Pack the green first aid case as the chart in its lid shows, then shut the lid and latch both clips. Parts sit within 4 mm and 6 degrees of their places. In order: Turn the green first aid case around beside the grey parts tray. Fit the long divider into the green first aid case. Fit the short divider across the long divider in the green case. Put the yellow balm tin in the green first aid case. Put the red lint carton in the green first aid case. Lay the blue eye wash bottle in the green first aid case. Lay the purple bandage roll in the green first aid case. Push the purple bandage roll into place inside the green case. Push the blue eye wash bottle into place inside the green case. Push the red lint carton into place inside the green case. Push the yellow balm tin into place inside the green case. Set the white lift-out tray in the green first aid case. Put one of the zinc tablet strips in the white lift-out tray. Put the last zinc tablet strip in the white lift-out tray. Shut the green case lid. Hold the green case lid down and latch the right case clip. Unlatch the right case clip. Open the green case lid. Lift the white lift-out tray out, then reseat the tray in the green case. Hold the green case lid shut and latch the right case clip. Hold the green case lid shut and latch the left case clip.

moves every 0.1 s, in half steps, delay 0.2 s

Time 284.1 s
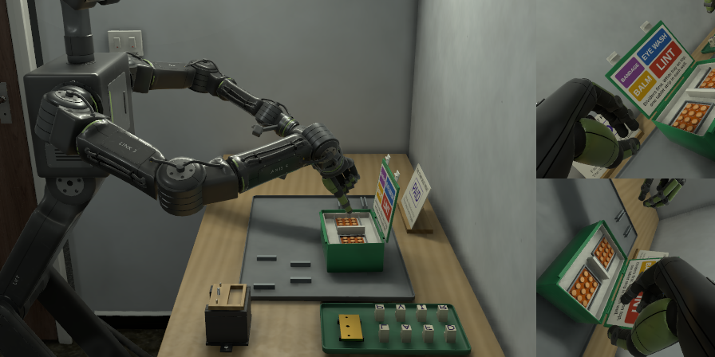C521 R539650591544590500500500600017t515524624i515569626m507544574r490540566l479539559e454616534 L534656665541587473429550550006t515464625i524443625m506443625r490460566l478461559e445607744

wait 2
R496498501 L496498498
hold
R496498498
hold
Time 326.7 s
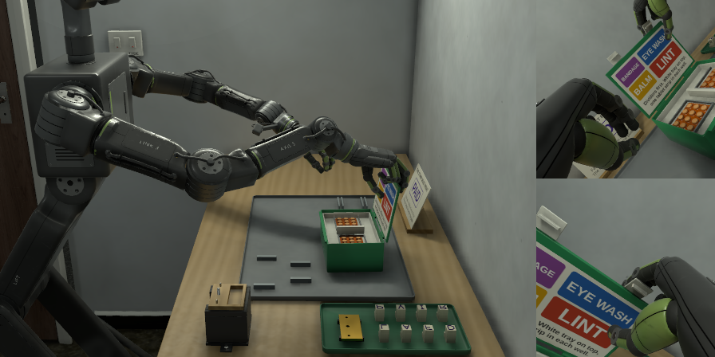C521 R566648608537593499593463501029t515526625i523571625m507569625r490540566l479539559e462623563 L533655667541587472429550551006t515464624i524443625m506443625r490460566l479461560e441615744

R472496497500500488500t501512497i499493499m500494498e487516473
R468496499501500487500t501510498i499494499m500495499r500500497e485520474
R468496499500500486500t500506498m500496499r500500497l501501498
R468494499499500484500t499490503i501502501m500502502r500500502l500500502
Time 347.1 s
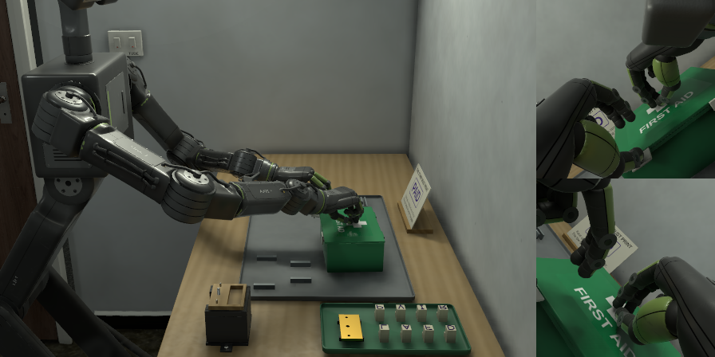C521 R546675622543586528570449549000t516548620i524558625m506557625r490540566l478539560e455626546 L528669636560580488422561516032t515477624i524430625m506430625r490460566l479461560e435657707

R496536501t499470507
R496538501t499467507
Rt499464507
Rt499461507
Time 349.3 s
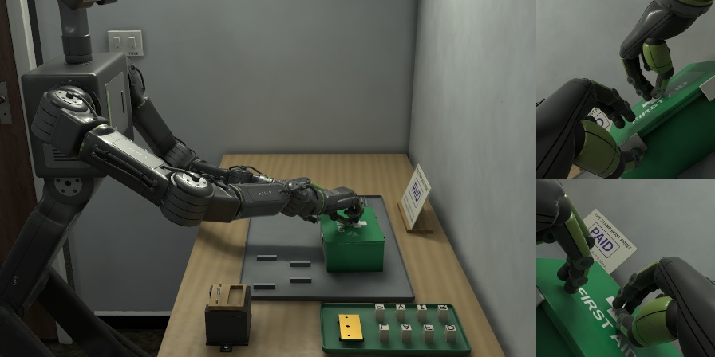C521 R546675623544585528570447549000t516545620i524557625m506557625r490540566l478539560e455627546 L528676636569572487430570515032t515476624i524430625m506430625r490460566l479461560e428662705

L503500501
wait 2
L503500501
L506502501
L506502501t500501501
hold
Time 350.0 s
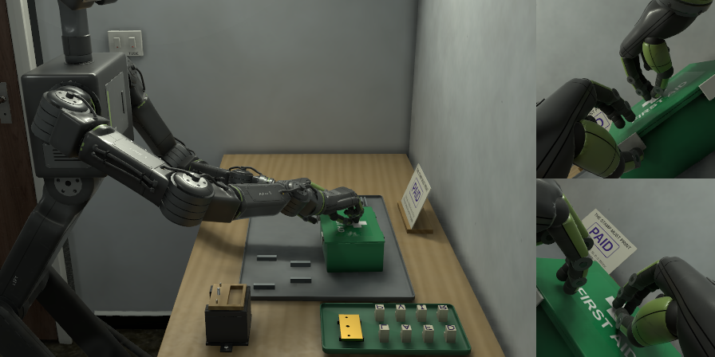C521 R546675622544585528570447549000t517545620i524557625m506557625r490540566l478539560e455627546 L528676636569572487430570515032t515477624i524430625m506430625r490460566l479461560e428662704

hold
hold
L506502501
L508502502t499500500
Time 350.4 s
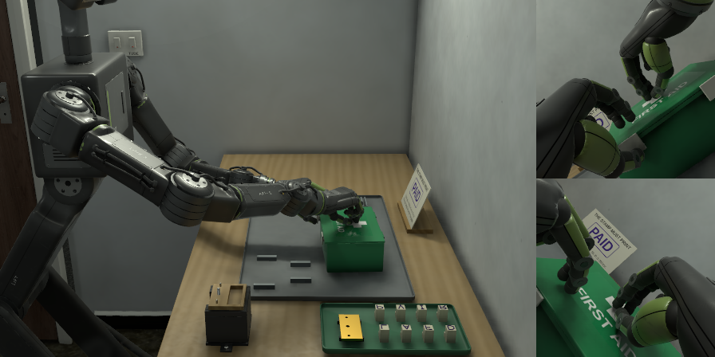C521 R546675622544585528570447549000t517545620i524557625m507557625r490540566l478539560e455627546 L528676636569572487430570515032t515477625i524430625m506430625r490460566l479461560e428662704

L510502501
L510502501t499499499
L511502502
Rt503455506 L513502501t499498499e509496499
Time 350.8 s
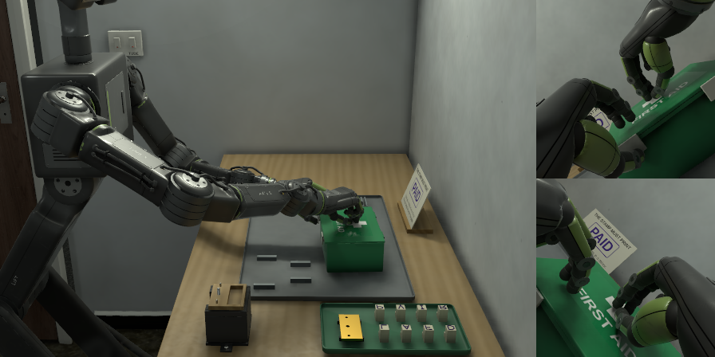C521 R546675622544585528570447549000t517545620i524557625m506557625r490540566l478539560e455627546 L529676636568572487430570515033t515478625i524430625m506430625r490460566l479461560e429662704

Rt502455506 Le509496499
L509502503t499495500
R493546500
Lt499494500
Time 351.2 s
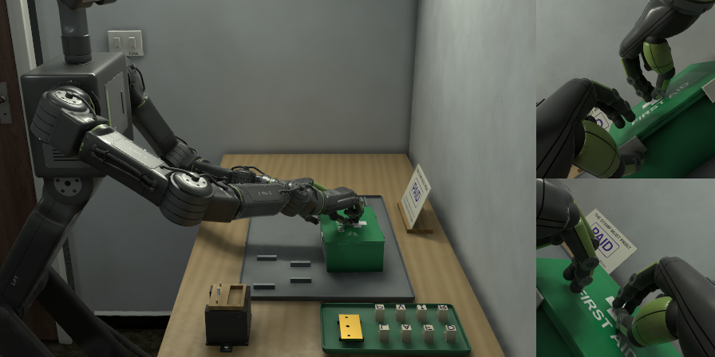C521 R546675623544585528570447549000t517545620i524557625m506557625r490540566l478539560e455627546 L530676636568572487430570515036t515480624i524430625m506430625r490460566l479461560e430661704

Rt501456506 Lt499493499
L508504502t499492499
L504504502
L501502502t499491499
R492544498 L497502502
R494540499t501456506 L492500503499500498500
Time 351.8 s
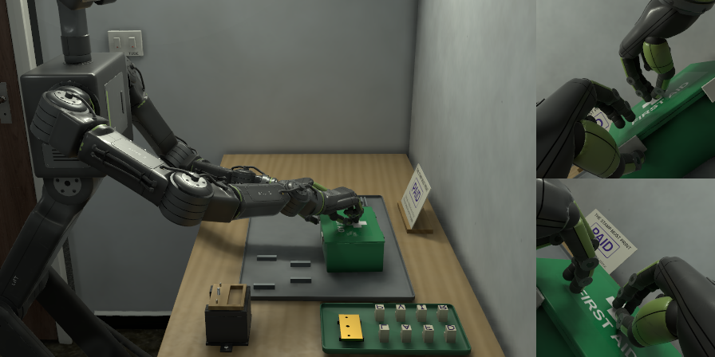C521 R546675623544585528570447549000t516546620i524557625m506557625r490540566l478539560e455627546 L529676636568572487430570515033t515478624i524430625m506430625r490460566l479461560e429662704

R494536499 L489496502
R496532498 L488494500
R496524498 L487494502t500502500
R494518499t500458505 L484492501501500502500t501505501
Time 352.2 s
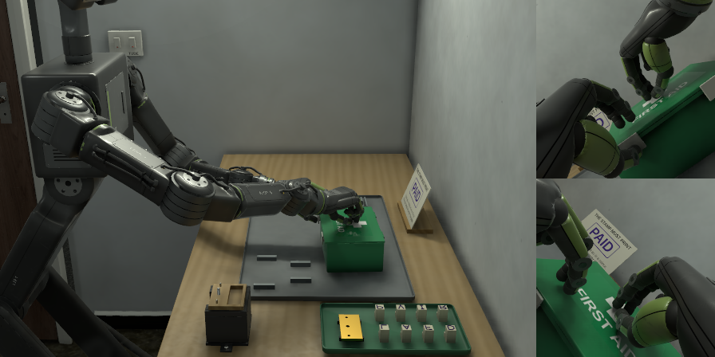C521 R546674623544585528570448549000t516544620i524557625m506557625r490540566l478539560e456626546 L528676637569571486430570515027t514472624i524430625m506430625r490460566l479461560e427662705

R493510497 L483490499
R491498497t500463504 L482488498
R492484496t499468503 L482488498
R493474497t499475502 L486486500t500501500
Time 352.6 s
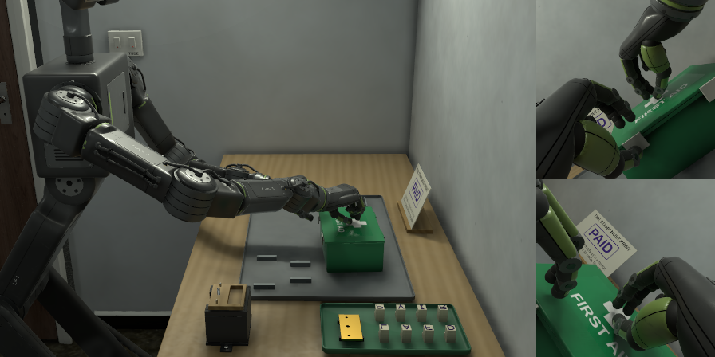C521 R547672623543586528570449549009t517533623i524557625m506557625r490540566l478539560e456624545 L525674637568572487430570515031t515476624i524430625m506430625r490460566l479461560e426663707

R496470498t498486501 L488488500
R497470499t499499501 L490490499
R498480501t499521500
Rt500526498
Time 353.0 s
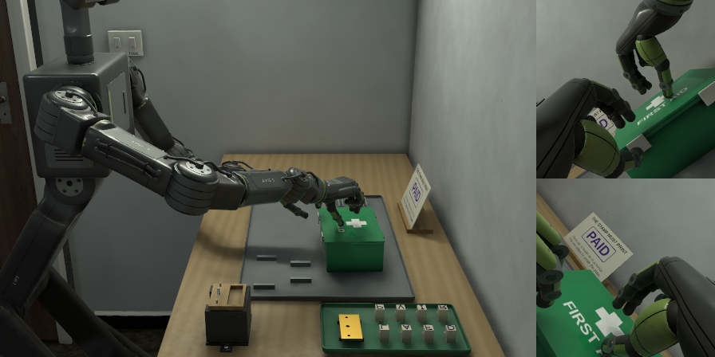C521 R546667623542587527571450549035t515507626i524557625m506557625r490540566l478539560e457619543 L522672637568572487430569515032t515476625i524430625m506430625r490460566l479461560e425663708

Rt500523497
hold
Rt500505499
Rt500502500
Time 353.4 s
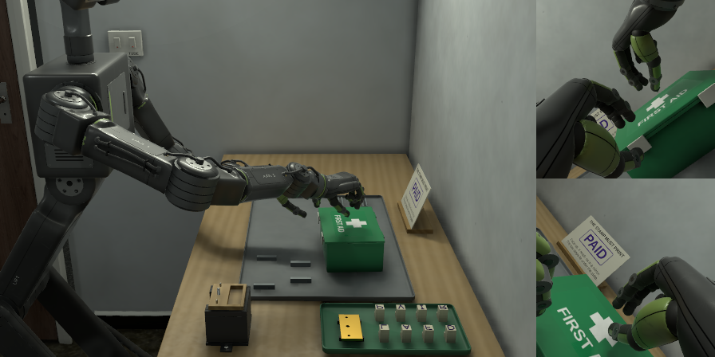C521 R546665623542587527571450550009t515533625i524557625m506557625r490540566l478539560e458618543 L521672636568572487430570515032t515477625i524430625m506430625r490460566l479461560e425663708

L496498501
hold
L496498501
hold
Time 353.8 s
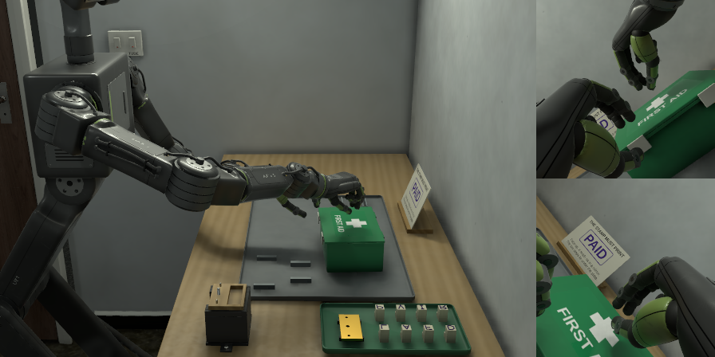C521 R546665623542587527571450550006t515536624i524557625m506557625r490540566l478539560e458618543 L521672636568572487430570515032t515477625i524430625m506430625r490460566l479461560e424663708

hold
R494490494t500497500i500503500m500503500 L494494502t500502500i500498500m500498500
R491480487t500493500i500507500m500507500 L491490504t500504500i500496500m500496500
R485470477 L484484505e502494513
R478464467t500495500i500505500m500505500 L479480509
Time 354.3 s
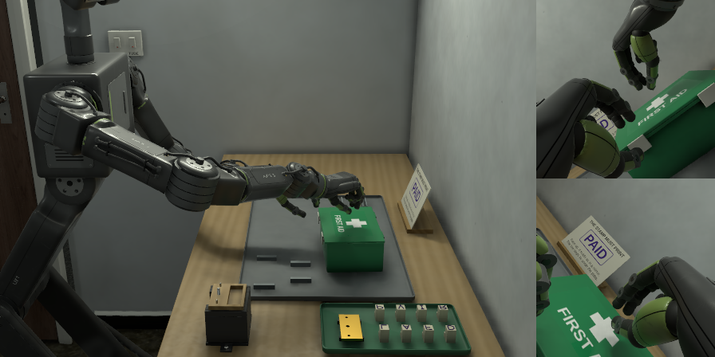C521 R546664622542587527571450550009t515535624i524559625m507559625r490540566l478539560e457617541 L521671637568572487430570515033t515477625i524429625m506429625r490460566l479461560e424663708

R469462460t500486500i500514500m500514500 L477474513
R459468455 L476474518501502502500t500505500i500495500m500495500
R450474454 L479470526502506503500t500511500i500490500m500490500
R446478451e460480443 L482470534502508506500t500510500
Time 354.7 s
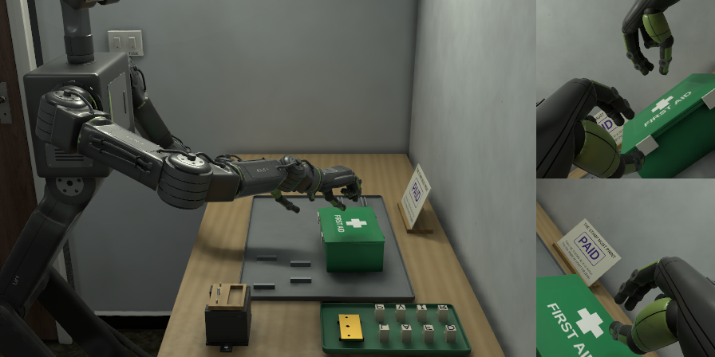C521 R541657614543586526571450550031t515524625i524570625m507570625r490540566l478539560e453612531 L516667639568572487430569515040t515480624i524426625m506426625r490460566l479461560e423661713

R444480451e455480443 L480468539502510506500
R445480453e453480447 L479468540502510506500
R445482453 L480468542502512506500
R445480453 L482468541503512505500
